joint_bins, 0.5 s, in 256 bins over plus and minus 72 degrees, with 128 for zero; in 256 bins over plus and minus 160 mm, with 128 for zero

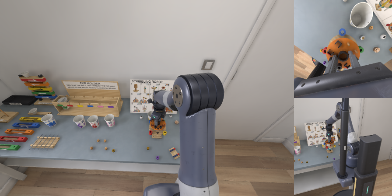R joints -14 37 88 -1 54 -47, 503 105 914, 1 -1 -100, 87 -49 1, 37. Torso joints 493. Base. Camera 26 158 1528, 76 3 -65, 5 -100 0

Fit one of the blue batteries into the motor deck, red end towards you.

128 125 127 128 132 128 85 128 128 128 128
